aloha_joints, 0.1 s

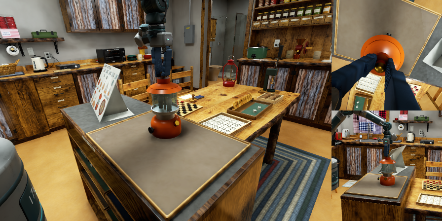R joints -9 37 81 0 62 4, 651 92 269, 0 -1 -100, -9 100 -1, 25. Torso joints 289. Camera 251 -470 388, 56 74 -37, 79 -61 -5
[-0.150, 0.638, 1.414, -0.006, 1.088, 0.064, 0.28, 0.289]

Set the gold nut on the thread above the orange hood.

[-0.153, 0.652, 1.392, -0.003, 1.090, 0.545, 0.21, 0.289]
